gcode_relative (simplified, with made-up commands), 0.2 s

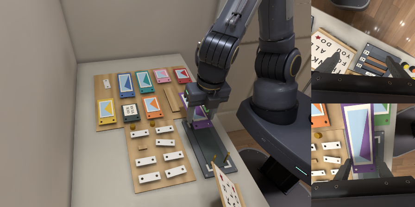R 388 -206 84, 0 0 -100, -93 36 0, 57. L 460 183 196, 0 0 -100, 0 100 0, 110. Base. Camera 747 60 551, -42 -58 -70, -83 56 3

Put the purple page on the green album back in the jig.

T1 G91 G1 X3.2 Y41.8 Z1.3 A0.0 B0.0 C0.0 S52.4
